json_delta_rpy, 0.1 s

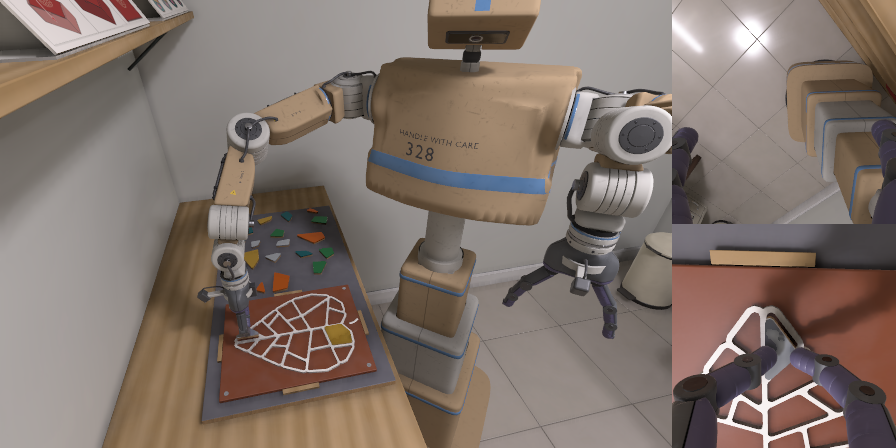R 453 -350 57, 0 0 -100, -77 -64 0, 9, tips 0 -13 146, 0 12 147. L 324 261 284, 0 0 -100, 0 -100 0, 126, tips 0 75 146, 0 -74 147. Base. Camera 868 157 753, -72 -42 -55, -49 87 -3

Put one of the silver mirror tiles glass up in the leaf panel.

{"right": {"position": {"x": -0.2, "y": 0.3, "z": -0.8}, "grip": 0.00}}
